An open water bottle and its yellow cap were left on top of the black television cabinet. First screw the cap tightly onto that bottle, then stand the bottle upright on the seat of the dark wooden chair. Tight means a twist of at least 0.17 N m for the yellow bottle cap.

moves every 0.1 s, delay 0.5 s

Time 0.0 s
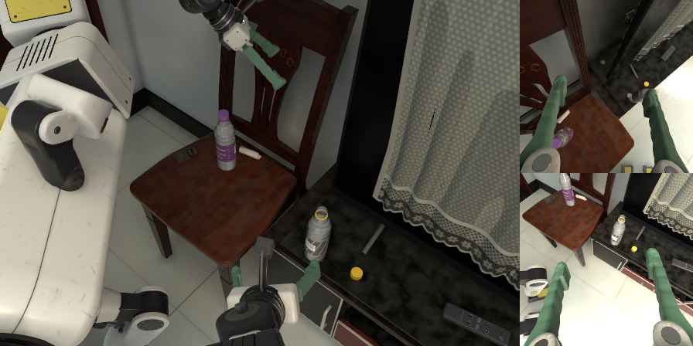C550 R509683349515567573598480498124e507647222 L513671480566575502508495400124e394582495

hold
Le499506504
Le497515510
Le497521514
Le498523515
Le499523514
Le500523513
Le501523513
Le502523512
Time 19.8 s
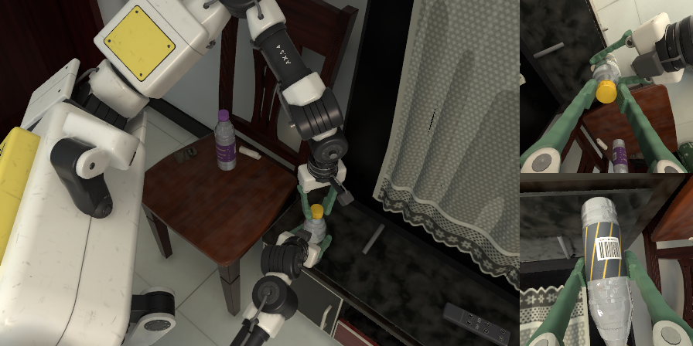C550 R540761419539563567413501550057e472739300 L537730415503600502403503477030e493606456

L500500500500502500500
R499499500500498500490 L500500500
R499499500
hold
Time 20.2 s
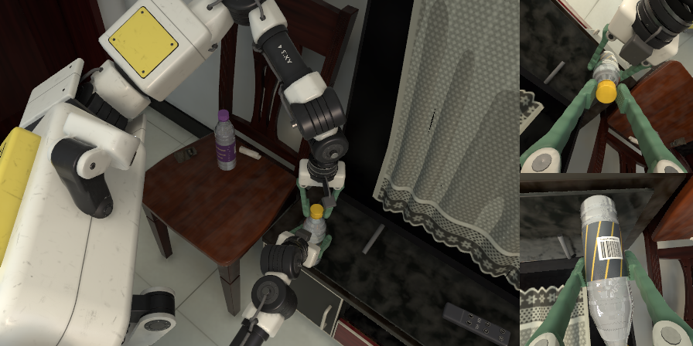C550 R540761418540563567414501551056e472739300 L537730415502600501401502512030e494612461

hold
L500500500501505500500e502505502
L500500500501509500500e502509506
L499500500500509500500
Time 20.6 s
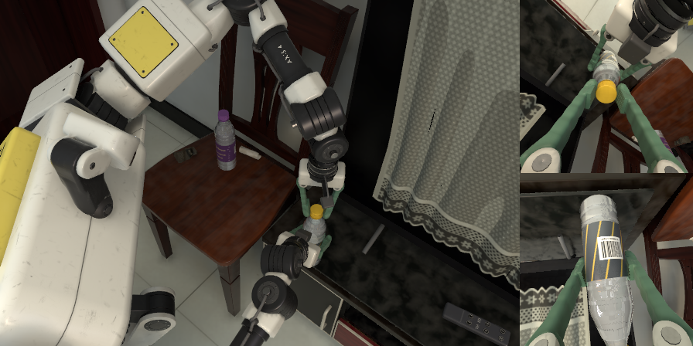C550 R540761418540563567413501550056e472739300 L537731415502600501401502514030e494612462

hold
hold
hold
R500500500500499501533
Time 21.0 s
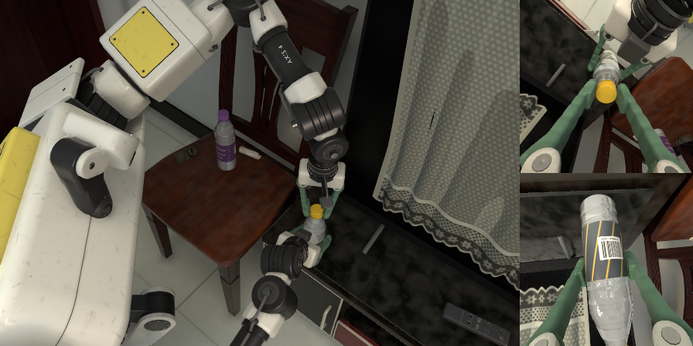C550 R540761418540563567414501550056e472739300 L537730415503600502401502517030e495613462

hold
hold
L500498500500502500500
L501497500
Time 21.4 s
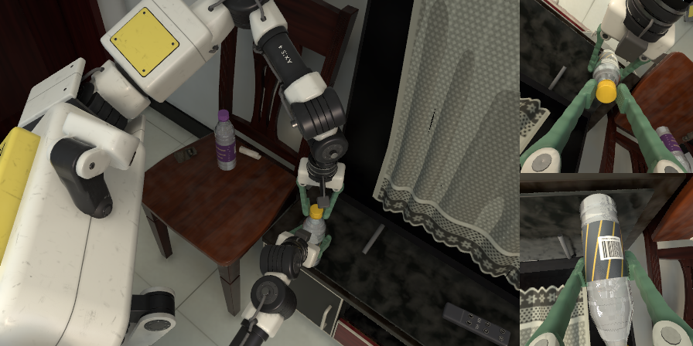C550 R539761418540563567414501550056e472739299 L537731415503600502402502521031e495615464

R499501500500499500500
R499500500500499500536
R497494493
R492487485
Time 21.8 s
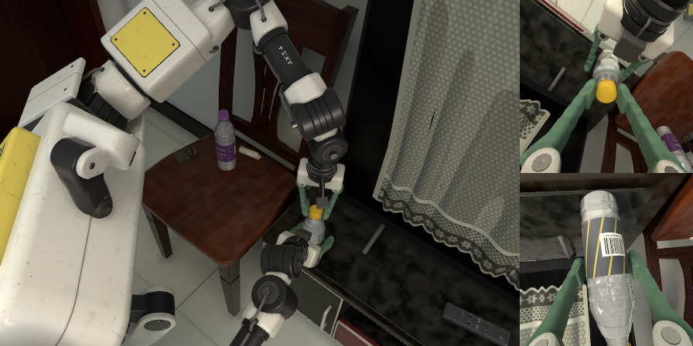C550 R540761418540563567414501550076e472739300 L537731415502600502403502523031e495615463

R487481474
R484477465
R485480457500500500500
R487486454
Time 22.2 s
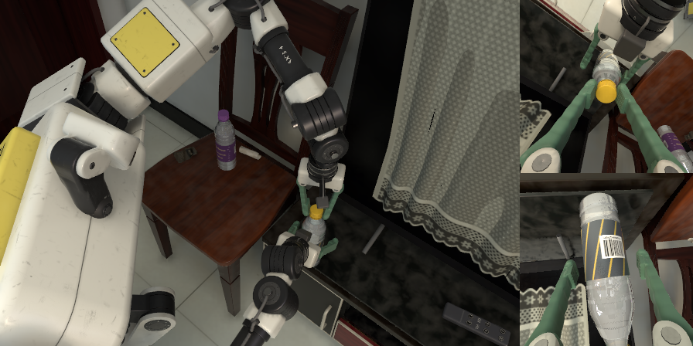C550 R539761418539563567413501549102e472739300 L537731415502600502403502524031e495615463

R490493459
R494496469
R497498483
R499500494
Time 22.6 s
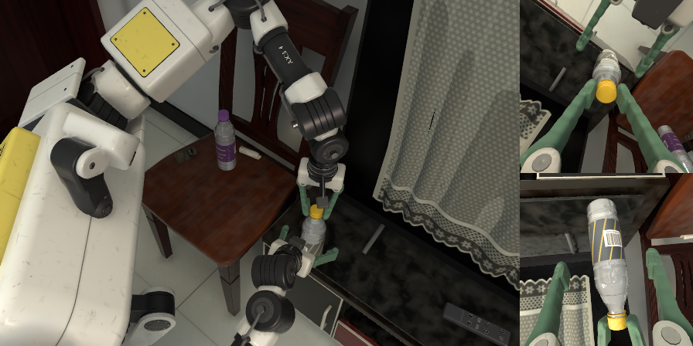C550 R534752406539563568413501549124e466743296 L537731415502600502403502524031e495615463

hold
hold
hold
R499498500e502498498 L500499500
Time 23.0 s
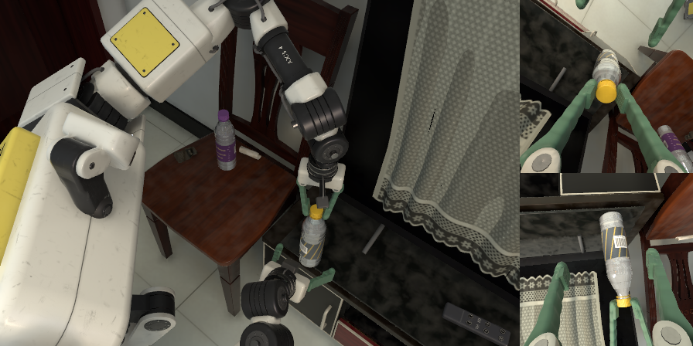C550 R530749390539562568413501549124e455747293 L537731415502600502403502524031e495615463

R500494500e501494498 Le501500500
R500489500e498489500 L500499500e502498499
R500486500e497485500 Le502495497
R499484500e497482499 L499500500e502493496
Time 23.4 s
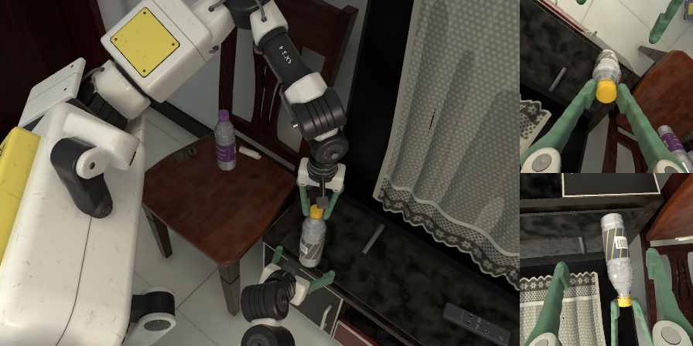C550 R530749390539563568413501549124e454747294 L537731415502600502403502524031e495615463

R500482499e497480498 Le502492495
R500480500e497478498 Le502491495
R500480500e497477498 L500498500e501491495
R500481500e497478498 Le501492495
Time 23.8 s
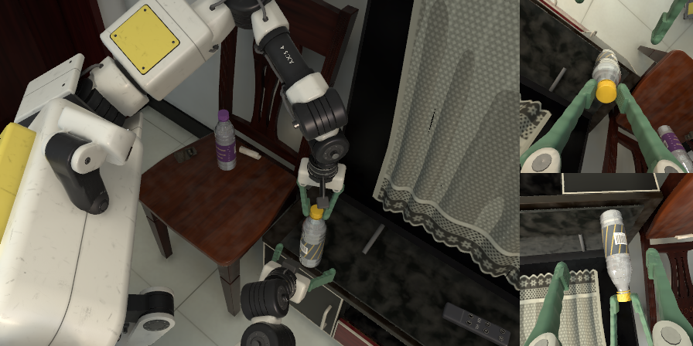C550 R530746390539563568413501549124e454744294 L537731415502600502403502524031e495615463

R500483499e497480498 L500498500e501492496
R500485500e498483498 Le500493496
R500488500e498486498 L500497500e500494497
R499491500e498490499 Le500495498
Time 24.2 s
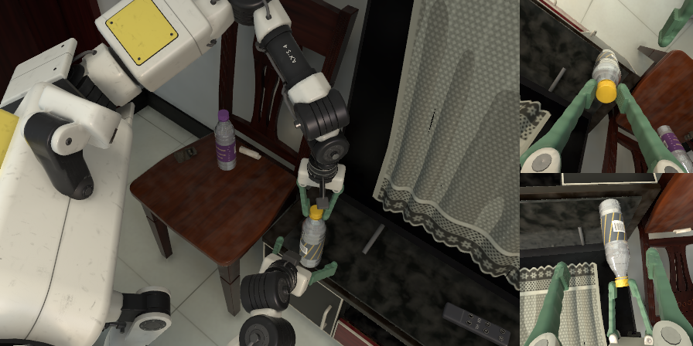C550 R530738390539563568413501549124e453736294 L537731415502600502403502524031e496611461

Re498495500
hold
hold
hold
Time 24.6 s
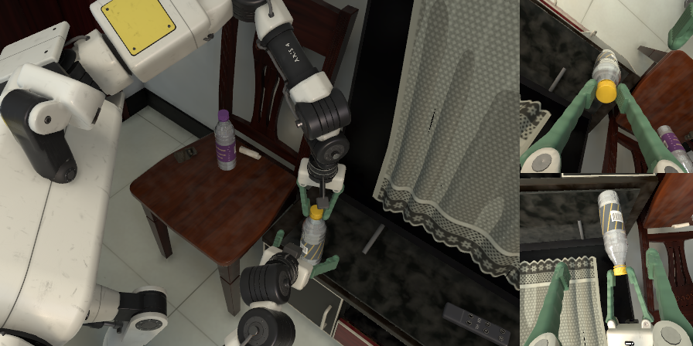C550 R530731390539563568413501549124e452727293 L537731415502600502403502524031e497608459

L493493506500497500500e494502511
Re500500500 L486488512500495500500e489503523
L478485520500493501500e483506534
L473482524500492501500e478508540
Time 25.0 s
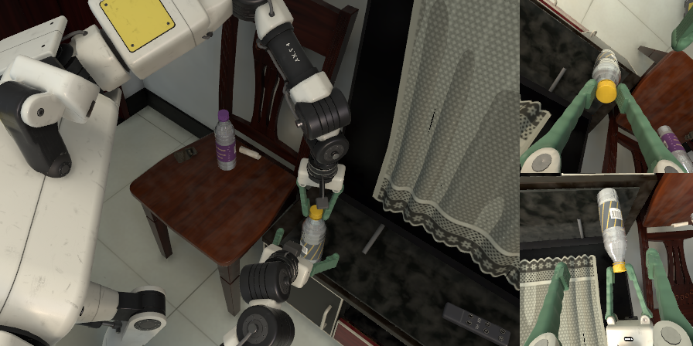C550 R530729390539563568413501549124e452724293 L537731415502600502403502524031e497607458

L466486530501490501500e474509543
L463489533501488501500
L460494535501488501500
L460497535500488501500
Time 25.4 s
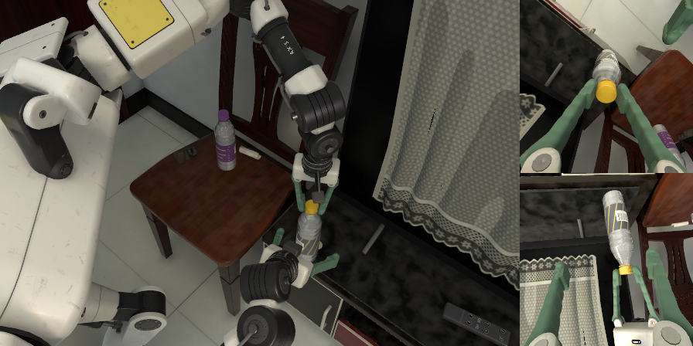C550 R530729390539563568413501549124e452724294 L533728419502600502402502519031e495608463

L460498535500488502500
L461498535500488502500
L461498535501488501500e458504531
L461499535501488500500
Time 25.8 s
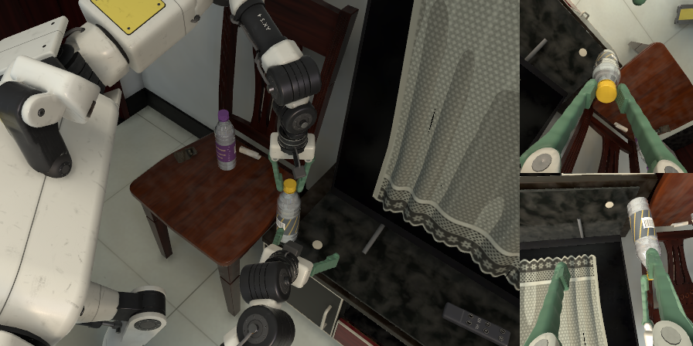C550 R530729390539563568413501549124e452724293 L519723432502600503400502504031e484611481

L461500534500488501500e450517529
L463502532500488501500e450522525
L471508525500491501500
L481514517501494500500
